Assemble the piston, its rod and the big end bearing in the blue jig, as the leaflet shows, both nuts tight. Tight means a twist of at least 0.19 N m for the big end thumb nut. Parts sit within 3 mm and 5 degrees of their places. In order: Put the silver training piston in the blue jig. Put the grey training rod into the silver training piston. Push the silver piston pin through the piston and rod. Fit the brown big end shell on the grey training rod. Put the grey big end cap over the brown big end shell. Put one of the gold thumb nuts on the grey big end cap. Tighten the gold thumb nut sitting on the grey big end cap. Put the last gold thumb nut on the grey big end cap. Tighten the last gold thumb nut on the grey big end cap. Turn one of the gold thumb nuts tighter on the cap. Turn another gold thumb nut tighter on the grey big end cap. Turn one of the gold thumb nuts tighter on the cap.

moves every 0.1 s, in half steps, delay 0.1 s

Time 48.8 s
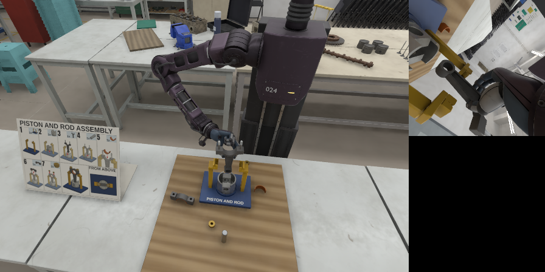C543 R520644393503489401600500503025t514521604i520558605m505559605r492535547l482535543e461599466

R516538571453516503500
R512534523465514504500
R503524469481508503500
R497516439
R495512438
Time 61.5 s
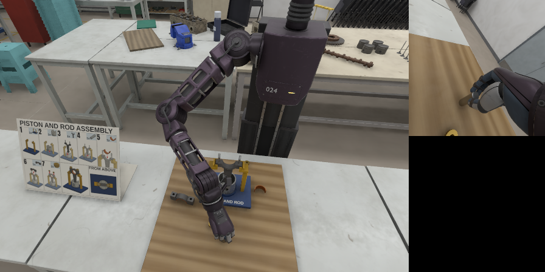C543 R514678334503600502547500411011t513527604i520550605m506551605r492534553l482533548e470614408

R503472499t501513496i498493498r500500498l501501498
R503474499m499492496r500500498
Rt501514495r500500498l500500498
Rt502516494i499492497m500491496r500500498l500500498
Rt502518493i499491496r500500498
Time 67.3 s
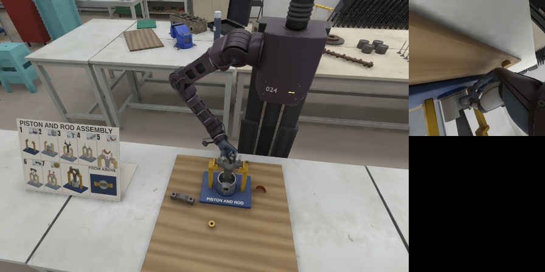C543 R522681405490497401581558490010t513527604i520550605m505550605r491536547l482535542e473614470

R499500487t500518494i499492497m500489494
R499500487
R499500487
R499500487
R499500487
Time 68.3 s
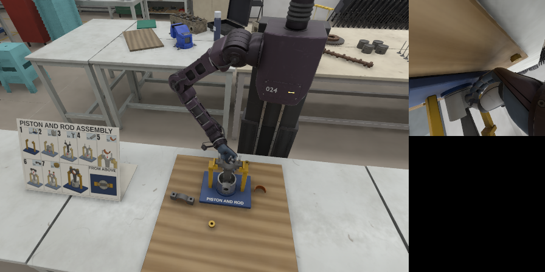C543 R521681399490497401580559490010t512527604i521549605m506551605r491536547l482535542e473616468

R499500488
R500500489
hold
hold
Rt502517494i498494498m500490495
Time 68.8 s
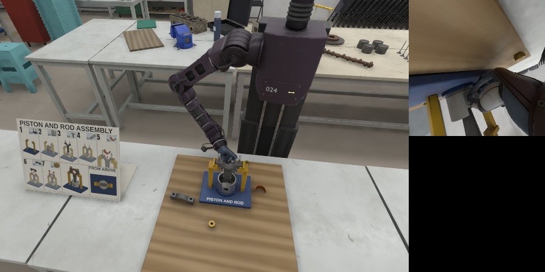C543 R521681397490497401581558490009t512527604i521549605m504550605r491536547l482535542e473616467

Rt501508498i499497499m501495498
Rt500499500i500501500m500501500
Rt499497500i500502500m500503500
Rt499496500i500504500m499504500
Rt500496500
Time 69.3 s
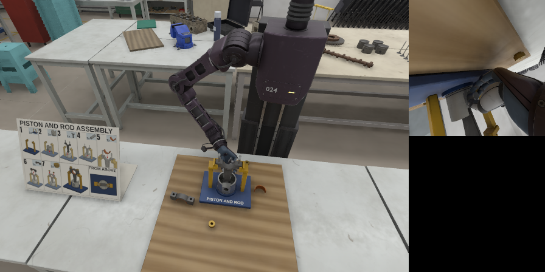C543 R521681397490497401581558490014t513525604i520551605m504553605r491536547l482535542e473616467

Rm500502500
Rt500499500i500503500m501501500r500499503l500499503
Rm501501500
R501500503m501501500r500499506l501498505
R501500507m501501500r500499504l500499502
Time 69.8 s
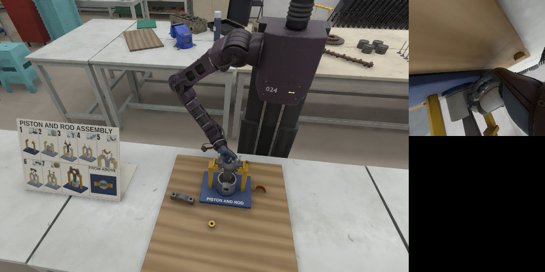C543 R521681397490497401581558490021t512522604i520556605m504556605r491535550l482534545e473616467

R502500510r500500503l501498503
R504500511r500500502
R504500511l501499502
R500498509
R497496507r500500501
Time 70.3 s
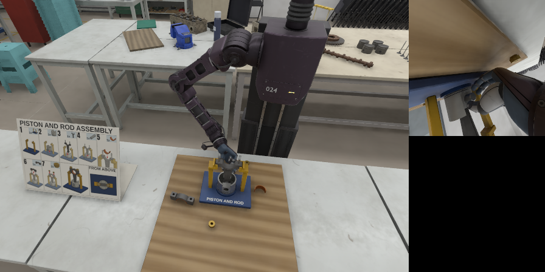C543 R521681400490497401580559490022t512522604i520556605m505556605r491534554l482532549e473615468

R496494505l500501501
R494494504
R493494501
R492494499
R493494497r500499500
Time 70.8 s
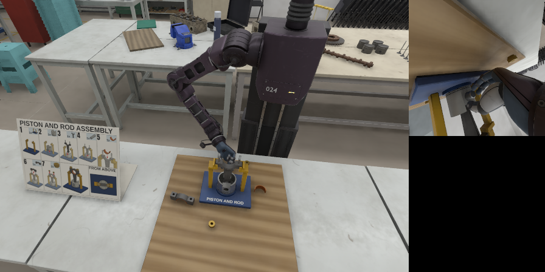C543 R519680402490497401581558490022t512522604i520556605m505556605r491534555l482533550e472613469

R494494493
R496496489
R499500488
R499500487
R499500487i499501500
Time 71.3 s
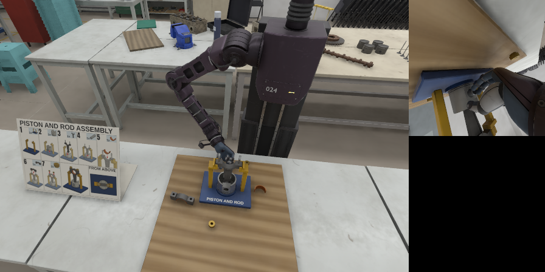C543 R518679400490497401581558490022t512522604i520556605m505556605r491533555l482533550e470612468

R499500487
R499500487
R500500485
R500500485
R500500489
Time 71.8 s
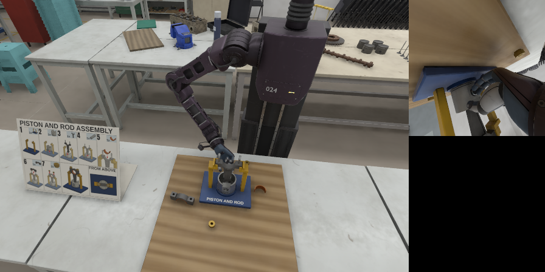C543 R518679397490497401580559490022t512522604i519557605m505556605r491533555l482533550e470613467

R501500494
Ri501500501
hold
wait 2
R504492521
R508484545i500501500
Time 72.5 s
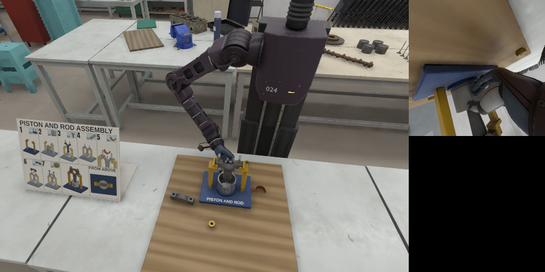C543 R517679396490497401581558490022t512522604i520556606m505556605r491533555l482533550e470613467

R509482552
R509484543
R506490525
hold
hold
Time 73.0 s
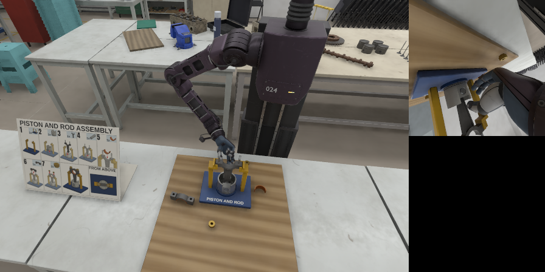C543 R519675407490497401580559490022t512522604i520557606m505556605r491533555l482533550e469609471

hold
Rt500499500i500501500
Rt500492501i499509501m499494497
Rt500481501i497521501m499484482
Rt500473499i496526499m500482468
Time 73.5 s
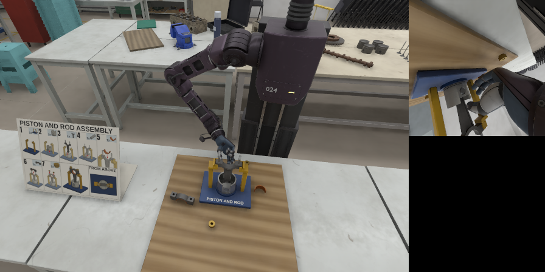C543 R519675407490497401580559490027t512518605i520563607m505552603r491533555l482533550e469609471

Rt500475498i494522497m501490466
Ri495512497m501496477
Rm500499490
Rm500499496
Rm500500498
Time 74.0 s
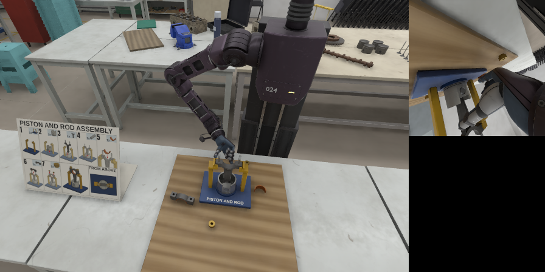C543 R519675407490497401581558490060t512490603i513588604m505537564r491533555l482533550e469609471

R506502496509500495500t501516501i500489501
R516504489521502487500t500516501
R525506483531502479500t500514500i500487500
R535508481541498472500t500511500i500488500
R538508480544496471500t500514500i500487500
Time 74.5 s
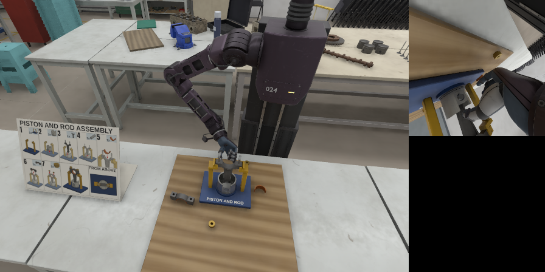C543 R523677405490515402587550499037t513506604i513575605m505537563r491533555l482533550e469608470

R536504483539494476500t500514500i500487500
R536502488532492482500t500510500i500488500
R535500490527492484500t500499500i500498500
R539498487526490485500t501506498i501492498m500500498r500500499l500500499
R543500487528488486500t500501500i500498500m500500499r500501500l501500500
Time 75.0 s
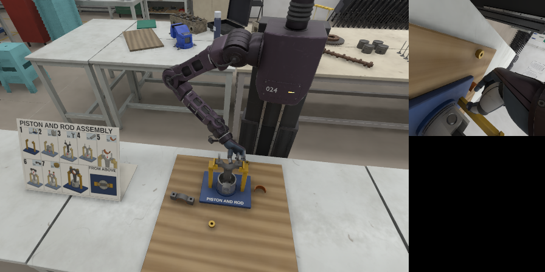C543 R533679402502546411594530517017t513519605i513560605m505537563r491533555l482533550e468610466

R545500487531486490500t501509498i501491498m500500499r500501499l500500499
R553498489536482494500t499500501i499500501m500500501r500500501l500500501
R559496487539478500500t500504499i500497499l500500501e491508360
R565496481546478510500t499498501i499502501
R565494477552478521500t501508498i501493498m500500499r500500499l500500499
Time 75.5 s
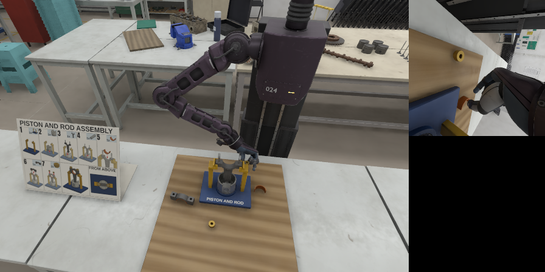C543 R547679399517570431591516539008t513525604i513554604m505537562r492534555l482533550e462612437

R558494473555484529500t500499501i500502501m500500501r500501500l500500499
R548494471557490534500t500498501m500500501r500500501
R538496469558498537500i499504501m500500501r500500501l500500501
R529498465556506536500
R520500465555512533500
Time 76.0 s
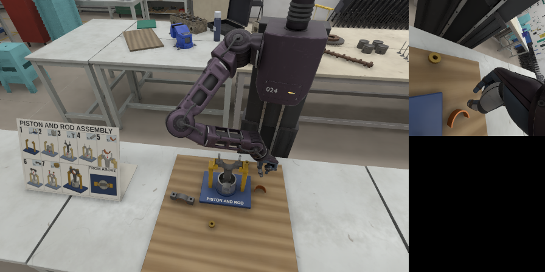C543 R559679393498597475581516556009t513524605i513555605m505537563r492534556l482533550e479609390

R513502466553516528500t500499500e566478440
R507506464554518526500e555498465
R503508464556520523500
R500512467555522518500
R498514471550522511500
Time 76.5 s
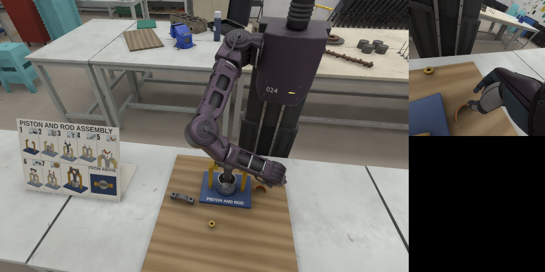C543 R560680385473593526586511550010t513523605i513555605m505537563r492534556l482533550e496605375

R496514480539516502500
R497512488527510499500e523520504
R500508496513506499500e514506498
hold
hold
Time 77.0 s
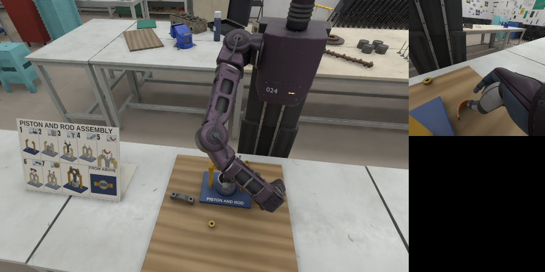C543 R559683382476582552591500542010t513523605i513555605m505537563r492534556l482533550e503611376

hold
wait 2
R501500503
hold
hold
R500512504500502500500t500503500i500499500
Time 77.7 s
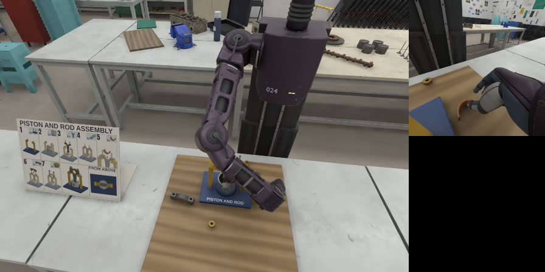C543 R559683382476582552591500542010t513523605i513555605m505537563r492534556l482533550e503611376

R502524505500504500500t500504499i500498499m500500499r500500499l501500499
R500528504500504500500t501509498i501493498m500500498r500500498l501500498
R501524503t500502499i500499500m500500499r500500499l501500500
R502514501t500504499i500497500r500500499l500500499
Rt500507498i501494498m500500497r500500498l500500498
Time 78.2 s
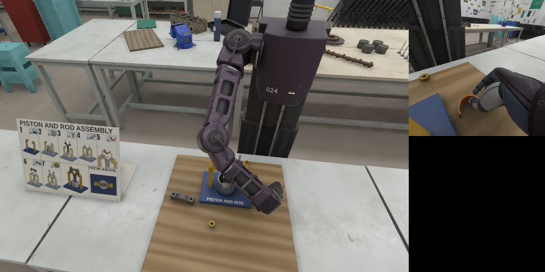C543 R559688383477582553592500539002t513529603i513551604m505537561r492534555l482533549e504615378

Rt500508498i501492498
Rt500497501i500502501m500500502r500500501l500500501
Rt500499501i500501501m500500502r500500501l500500501
Rt501504499i501496499m500500499r500501498l500501499
Rt501508497i501492497r500500498l501500498
Rt499500502i499501502m500500502r500500502l500500502
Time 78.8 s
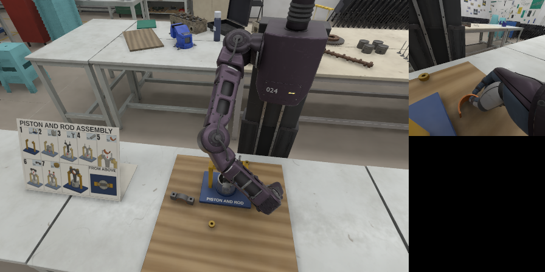C543 R559689383477582553592500540000t513533603i514547604m505537560r492534554l482533548e505615378

Rt499498501i499503501m500500503
Rt500503499i500497499m500500501r500500501l500500501
Rt501511496i502489496m500500497r500500497l501500498
R502498501m500500497r500500497
R502484501m500500497l501500498
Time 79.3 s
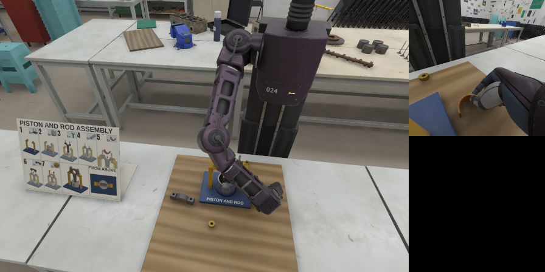C543 R559689383477582553592500540000t513534603i514546604m505537560r492534554l482533549e505615378

R502472501m500500497r500500498l500500498
R502478501r500500498
Rm500500497r500500498l500500498
hold
Rm500500498r500500498l500501498
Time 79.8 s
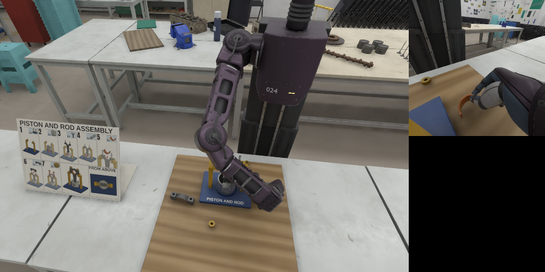C543 R559685383477582552592500540000t513535603i514546604m506537556r492534551l482533546e503613377

R503496499498502499500
R505476489488508492500m500501498r500501498
R507452479476514489500e446460498
R511428466465522484500e431442498
R512414453458528481500e426434504
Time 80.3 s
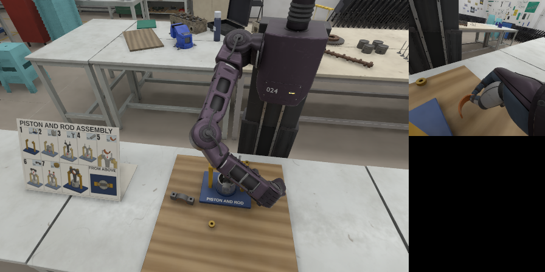C543 R560678379485589543594500533000t513535603i514546604m506538553r492534548l482534544e493605376

R514406445453530479500
R516406446452530481500t502509497r499501499l500501499
R515410447454530480500
R515420452459526479500
R513436462468522483500
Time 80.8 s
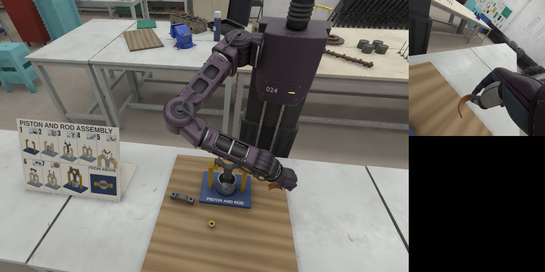C543 R564654363510599503599489508000t513535603i514546604m506538553r491535547l482535543e478590380

R510452474477516488500
R507476485487508494500e491492505
hold
R504500500500500500500
hold
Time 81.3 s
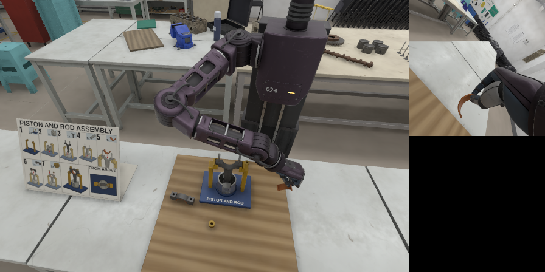C543 R566645358517598487598483500000t513535603i514546604m506538553r491535547l482535543e475588381

hold
B495496500
B486489500
B475481500
B466474499
